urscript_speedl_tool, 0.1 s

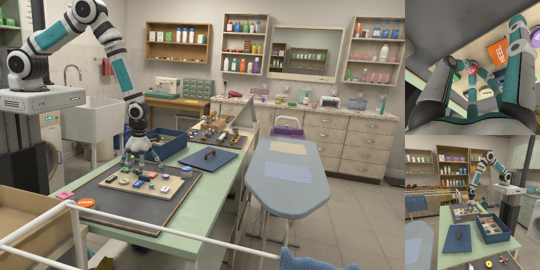R -239 475 1091, 0 100 0, -17 0 -99, 20, tips 0 -17 146, 94 -31 143, 11 15 147, -11 15 146, -90 -29 145. Base. Camera 519, 2 27 96, 100 -7 0

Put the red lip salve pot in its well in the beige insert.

speedl(in_tool([-0.005, -0.002, 0.010, 0.00, 0.00, 0.00]), a=5)
rq_move(247)
set_thumb([0.000, 0.000, 0.000])
set_index([0.000, 0.000, 0.000])
set_middle([0.012, 0.011, 0.002])
set_ring([-0.011, 0.000, 0.009])
set_little([0.000, 0.000, 0.000])
set_base([0.000, 0.000, 0.00])
